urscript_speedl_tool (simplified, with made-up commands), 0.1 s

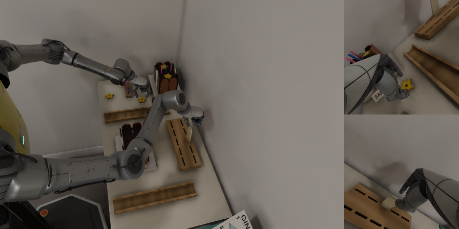R 169 928 753, 0 100 0, 97 0 25, 9, tips 16 33 134, 16 69 136, 7 47 80, -11 43 71. L -101 1057 1053, 0 100 0, -100 0 -9, 25, tips 14 -22 134, 17 -79 135, 7 -47 80, -11 -43 71. Base. Camera 1105, 6 75 65, 100 -8 0

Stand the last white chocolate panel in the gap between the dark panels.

right: speedl(in_tool([0.001, -0.002, 0.042, 0.00, 0.00, 0.00]), a=5)
right: rq_move(234)
right: set_thumb([0.000, 0.000, 0.000])
right: set_index([0.000, 0.000, 0.000])
right: set_middle([0.000, 0.000, 0.000])
right: set_ring([0.000, 0.000, 0.000])
left: speedl(in_tool([0.000, 0.000, 0.000, 0.00, 0.00, 0.00]), a=5)
left: rq_move(194)
left: set_thumb([0.000, 0.000, 0.000])
left: set_index([0.000, 0.000, 0.000])
left: set_middle([0.000, 0.000, 0.000])
left: set_ring([0.000, 0.000, 0.000])
set_base([0.000, 0.000, 0.00])
